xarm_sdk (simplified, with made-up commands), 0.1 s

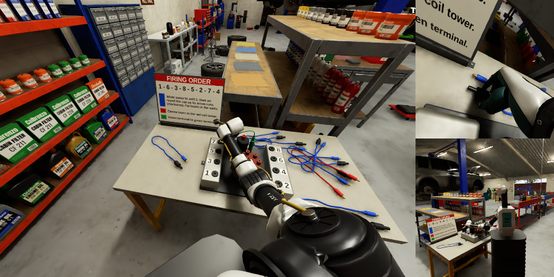R 587 -497 17, 10 9 -99, 66 -75 -1, 14, tips 15 26 124, 15 67 126, 6 43 74, -10 40 66, -22 39 60. Base. Head -30 42. Camera 77 -47 651, 62 -37 -69, -50 -87 1
arm.set_servo_cartesian([586.7, -496.6, 17.4, -179.7, -7.7, 41.3])
arm.set_gripper_position(120)
arm.move_thumb(15.0, 26.4, 124.1)
arm.move_index(15.1, 66.6, 125.7)
arm.move_middle(6.5, 43.4, 74.4)
arm.move_ring(-10.0, 40.0, 66.4)
arm.move_little(-21.5, 39.0, 59.8)
base.move(0.0, 0.0, 0.0)
head.move(-29.9, 42.1)

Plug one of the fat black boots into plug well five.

arm.set_servo_cartesian([586.8, -496.9, 16.9, -179.6, -7.7, 41.3])
arm.set_gripper_position(72)
arm.move_thumb(14.9, 29.2, 124.2)
arm.move_index(15.1, 60.6, 125.7)
arm.move_middle(6.4, 43.4, 74.5)
arm.move_ring(-10.0, 40.1, 66.7)
arm.move_little(-21.3, 39.0, 60.1)
